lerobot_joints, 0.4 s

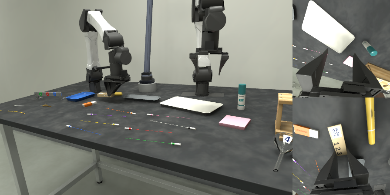R joints 56 5 119 57 91 -30, 213 -114 38, 0 -1 -100, -100 6 0, 29. L joints -12 -7 106 80 87 -10, 256 339 143, 3 -5 -100, -2 100 -5, 75. Camera 1081 385 280, -90 -33 -27, -33 94 -7
{"right_j1.pos": 56.1, "right_j2.pos": 5.0, "right_j3.pos": 118.7, "right_j4.pos": 56.9, "right_j5.pos": 90.5, "right_j6.pos": -30.3, "right_grip.pos": 39, "left_j1.pos": -11.6, "left_j2.pos": -7.5, "left_j3.pos": 106.3, "left_j4.pos": 79.7, "left_j5.pos": 87.0, "left_j6.pos": -10.3, "left_grip.pos": 100}

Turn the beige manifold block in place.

{"right_j1.pos": 60.3, "right_j2.pos": 3.3, "right_j3.pos": 121.8, "right_j4.pos": 56.3, "right_j5.pos": 90.5, "right_j6.pos": -43.4, "right_grip.pos": 26, "left_j1.pos": -11.6, "left_j2.pos": -7.5, "left_j3.pos": 106.3, "left_j4.pos": 79.7, "left_j5.pos": 87.0, "left_j6.pos": -10.3, "left_grip.pos": 100}
